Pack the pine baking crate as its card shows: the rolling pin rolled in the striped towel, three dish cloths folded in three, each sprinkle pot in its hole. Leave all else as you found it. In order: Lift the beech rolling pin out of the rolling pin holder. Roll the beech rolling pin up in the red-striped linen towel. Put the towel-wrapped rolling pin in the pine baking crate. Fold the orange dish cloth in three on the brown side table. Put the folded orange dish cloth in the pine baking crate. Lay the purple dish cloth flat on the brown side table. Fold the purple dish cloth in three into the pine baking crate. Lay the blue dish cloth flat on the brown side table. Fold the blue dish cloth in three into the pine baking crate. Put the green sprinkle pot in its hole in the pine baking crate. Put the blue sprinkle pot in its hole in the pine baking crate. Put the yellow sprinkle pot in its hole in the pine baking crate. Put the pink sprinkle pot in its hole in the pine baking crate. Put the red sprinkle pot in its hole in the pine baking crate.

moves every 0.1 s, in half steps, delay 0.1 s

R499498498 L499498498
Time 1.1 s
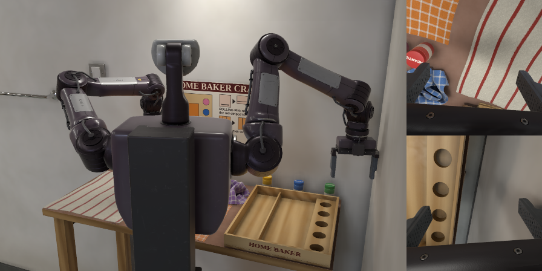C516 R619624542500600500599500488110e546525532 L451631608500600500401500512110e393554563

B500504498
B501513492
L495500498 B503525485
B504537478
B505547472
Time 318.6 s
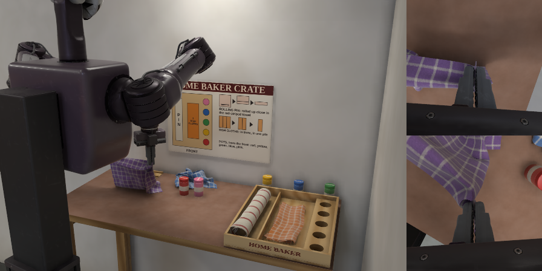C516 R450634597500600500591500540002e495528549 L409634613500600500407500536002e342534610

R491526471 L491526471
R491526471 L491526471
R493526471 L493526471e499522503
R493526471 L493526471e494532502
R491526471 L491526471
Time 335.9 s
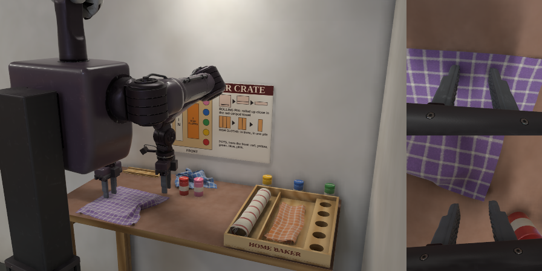C516 R463659597500600500522500597036e503549549 L406670608500600500545500589036e344560612

R482488481500510500500 L486502503
R482490481500508500500 L486502503
R482494481500508500500 L486502503
R482494481500510500500 L486502503
R480496482500510500500 L488502503
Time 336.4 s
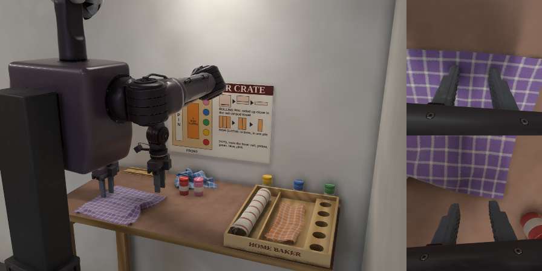C516 R458657593501600500531500595036e503548549 L403670609500600500545500589036e341559611

R481496484500510500500 L488502503
R479496485500510500500 L486502503
R478496483500510500500 L486502503
R478498483500510500500 L486502503
R481498484501508502500 L488502503
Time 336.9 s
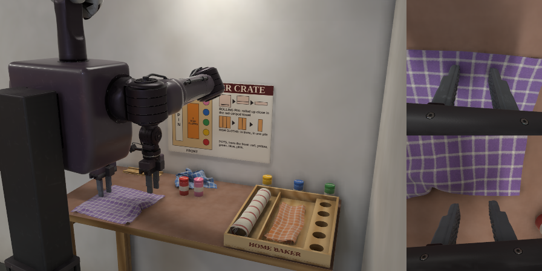C516 R452656589501600500540500592036e502550549 L401670611500600500545500589036e339559610

R482498488501506502500 L490502502
R488498492500506500500 L492502501
R493498492 L494502500
Re496498501
hold
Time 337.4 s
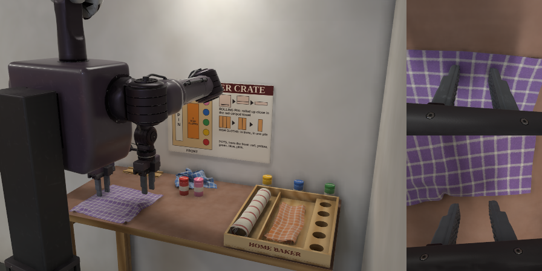C516 R448656587500600500545500589036e501551550 L399670612500600500545500589036e337558609

L497502497
R501500497
hold
R497504499
R494508502
R491516506
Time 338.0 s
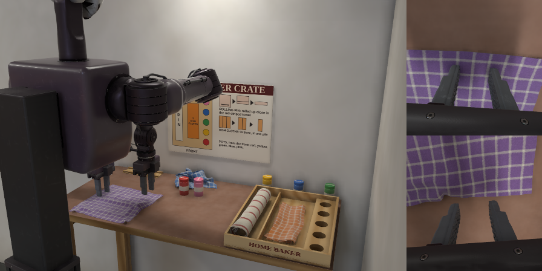C516 R448657587500600500545500589036e501551550 L399670612500600500545500589036e337558609

R490524506
R487532505
R487536505
R491534504500502500500
R494530502e484516504
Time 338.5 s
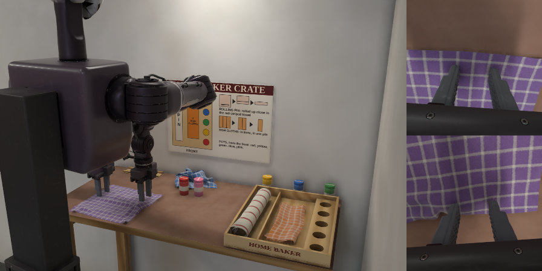C516 R445665589500600500545500589036e496556552 L399670612500600500545500589036e337558609

R497522499e490510502
R497512499e491506504
R499504498e494502502
Re498502501
hold
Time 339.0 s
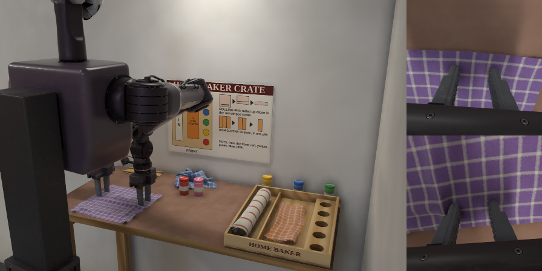C516 R444669590500600500545500589036e493559553 L399670612500600500545500589036e337559609

R501500497
R501500497
R501502497 L499504498
R501504497
R499504498
R499504498
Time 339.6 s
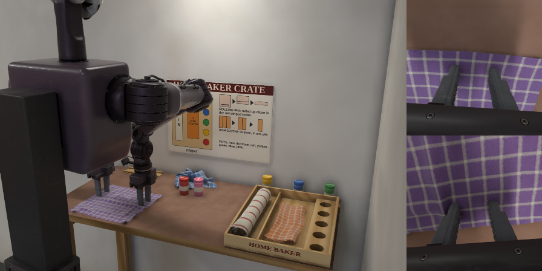C516 R444670590500600500546500589036e493559553 L399670612500600500545500589036e337558609

hold
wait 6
R501504497501500502495 L499504498500500500495
hold
hold
hold
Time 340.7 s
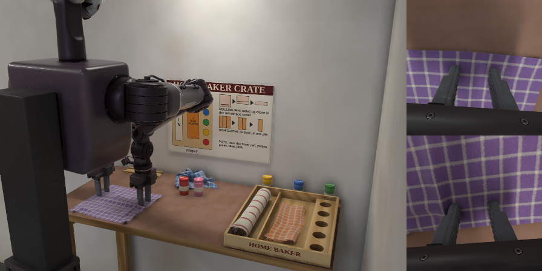C516 R444670590500600500546500589036e494559553 L399670612500600500545500589036e337558609

R501504497500500500495 L499506496500500500495
L499504496
R500502496500500500495 L499504496500500500495
R500504496
R501504497500500500495 L499504498500500500495
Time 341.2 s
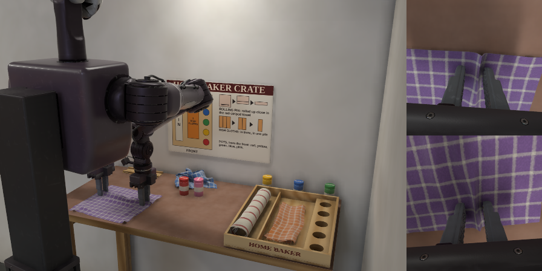C516 R444670590500600500546500589021e493559553 L399670612500600500545500589022e337558609

hold
R500504496500498500495 L499504498500500500495
hold
R501504497500500500496 L499504498500500500496
hold
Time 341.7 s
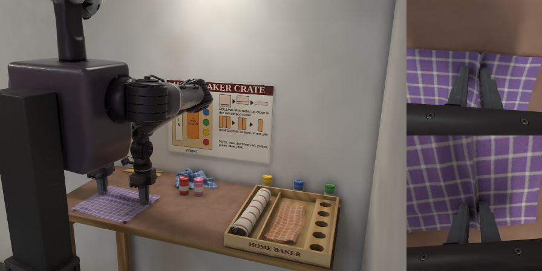C516 R444670590500600500545500589012e493559553 L399670612500600500545500589013e337558609

R501504497500500500497 L499504498501500502497
hold
R500504496 L499504496500500500497
hold
R500504496500500500497
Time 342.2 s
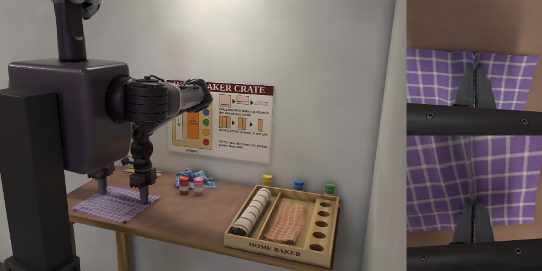C516 R444670590500600500545500589002e493559553 L399670612500600500545500589002e337558610

L499504496500500500504
hold
R500504496500500500504
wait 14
R500500496 L499500496
R500492496 L499492496
R500478496 L499478496
R500466496 L501464497
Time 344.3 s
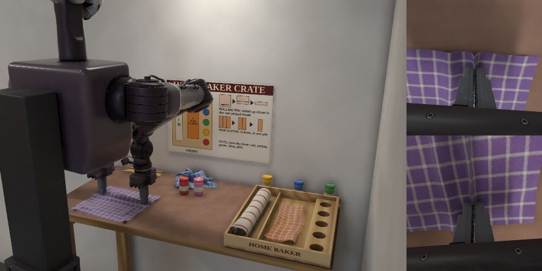C516 R444669590500600500545500589002e494559553 L398669612500600500545500589002e337558609

R500456496 L501456497500498500500
R500452496499500503500 L501450497
R501450497 L499450498499500503500
R503450497 L500450500
R501450497500498500500 L501450497
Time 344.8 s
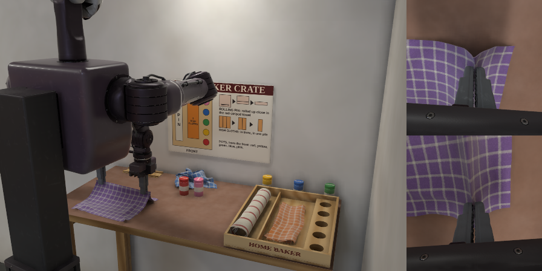C516 R444657589499600500545501589002e497552552 L398657612500600500545500589002e333554608

R501450497e501466497 L501450497
R501450497 L500450496e493480499
R501450497 L501448497
R501450497 L499450498
R501452497 L501452497e497476497
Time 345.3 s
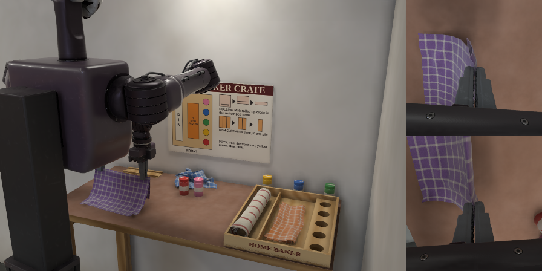C516 R444643590499600500544501590002e499543551 L398643612500600500545500589002e330549606

R501450497e498466494 L501450497e499468498
R503450497e493454494 L501448497e499466496
R501448497e495458493 L501450497e500466496
R500450496500502500500 L501450497e503466497
R504452494 L505450496e503464497
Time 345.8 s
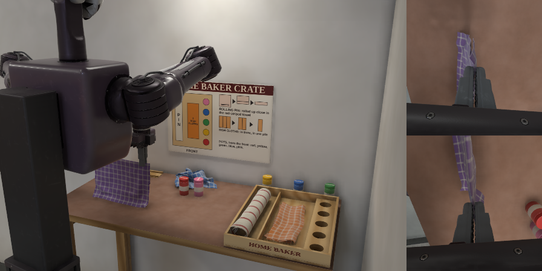C516 R444630590499600500544501590002e500533548 L399630612500600500545500589002e329541605

R508452493e499464487 L509450494500502500500e506468498
R510450492500502500500e496454484 L510450494e507466497
R509450490e500460483 L510452494500502500500e509460496
R508456488500502500500e505472485 L510456492e511462496
R509464490e500472485 L510462492500502500500e511464496
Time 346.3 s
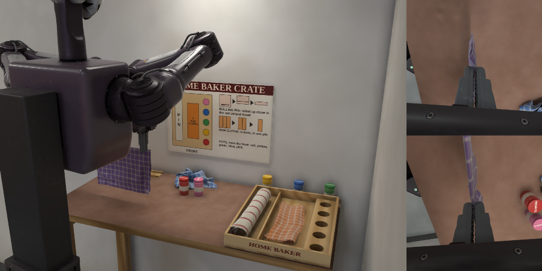C516 R445616588499600500546500589002e501522544 L400616611500600500546500589002e330531603

R507476491e495472487 L507474495e511472496
R504484494e494480491 L505484496e507482497
R503492497500502500500e495492498
L501496497
R501498497500500500500
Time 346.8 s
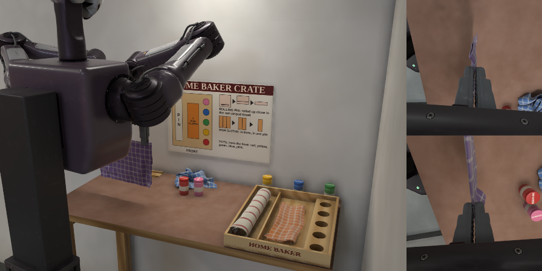C516 R447610587499600500547501588002e501516541 L402610611500600500547500588002e331525602

hold
hold
hold
hold
hold
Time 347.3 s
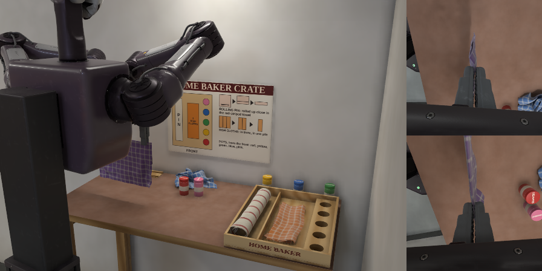C516 R447610587499600499547501588002e501516541 L402610611500600500547500588002e331525602

hold
hold
hold
hold
hold
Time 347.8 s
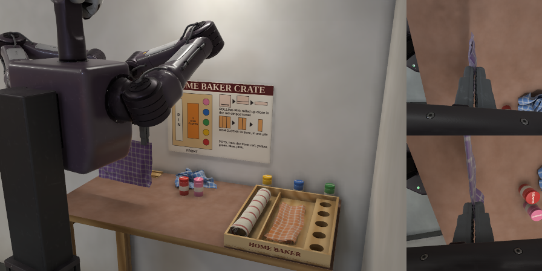C516 R447610587499600500547501588002e501516541 L402610611500600500547500588002e331525602

hold
hold
hold
hold
hold
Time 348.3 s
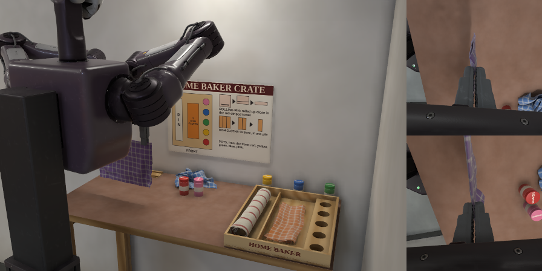C516 R447610587499600499547501588002e501516541 L402610611500600500547500588002e331525602

hold
hold
hold
hold
hold
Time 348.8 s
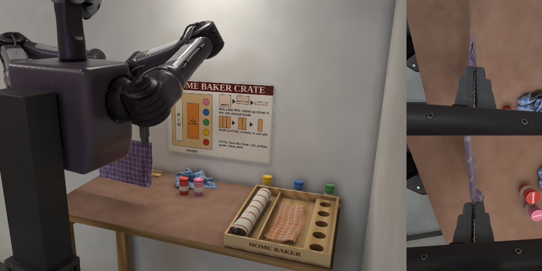C516 R447610587499600500547501588002e501516541 L402610611500600500547500588002e331525602

hold
B502498495
B506493485
B510488473
B514483462
B518479451
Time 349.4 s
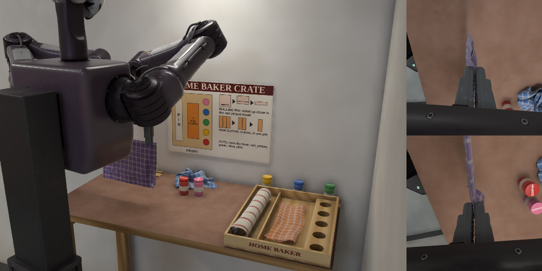C516 R453610586500600500551500586002e506516537 L409610611501600500551500586002e340525606

R505500496 B521475442
B523472436
B524469431
B525467427
B526467425
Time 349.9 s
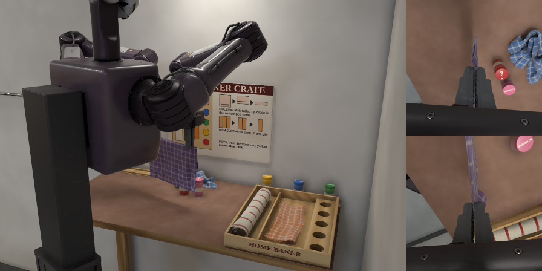C516 R492610575499600500569501572002e531516515 L455610610500600499569500573002e384525620

B526468426
B525469429
B523471434
L495498498 B521474441
B518478449
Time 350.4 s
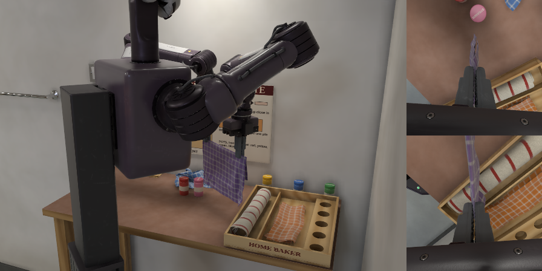C516 R533610550499600500586501550002e554516482 L507610594499600500586501551002e441525623

B515482459
B511487470
B507493482
hold
hold
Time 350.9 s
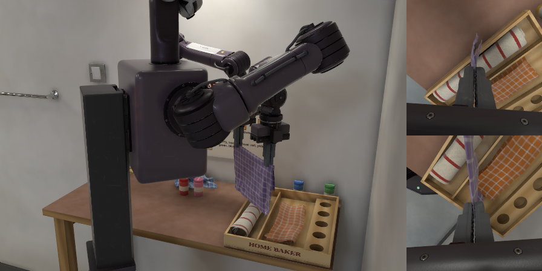C516 R550610532499600500593501537002e561516463 L531610579499600500593500538002e470525619

hold
hold
hold
hold
hold
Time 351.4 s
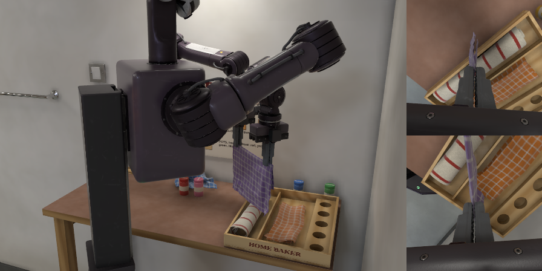C516 R549610533499600500593501538002e561516463 L530610581500600500593500538002e470525619

hold
hold
hold
hold
L500498496
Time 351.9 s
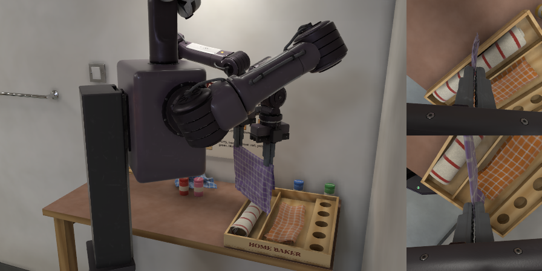C516 R550610533499600500593501537002e561516463 L531610580500600500593500538002e470525619

hold
hold
hold
hold
hold
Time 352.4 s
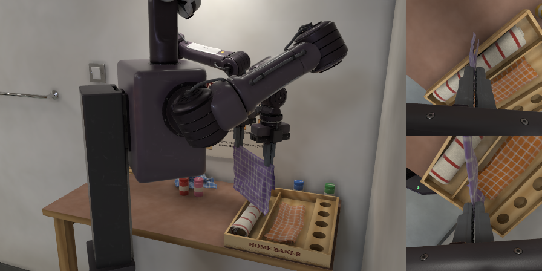C516 R550610533499600500593501537002e561516463 L531610580500600500593500538002e470525619

hold
hold
hold
hold
hold
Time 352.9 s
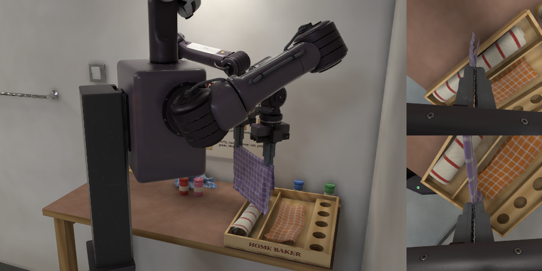C516 R550610533499600500593501537002e561516463 L531610580500600500593500538002e470525619

hold
hold
hold
hold
hold
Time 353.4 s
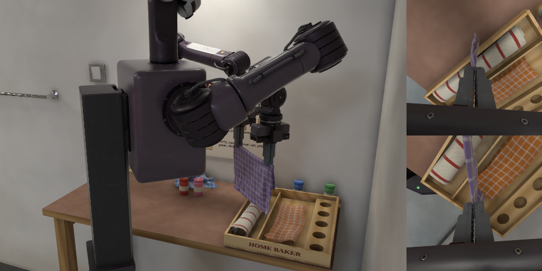C516 R550610533499600500593501537002e561516463 L531610580500600500593500538002e470525619

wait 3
R500498496500502500500 L503498497500502500500
R500500494500506500500 L507498497500506500500
R501500491500510500500 L518498497500510500500
R500498489500514500500 L527498498500514500500
R501498487500518500500 L534498499502518499500
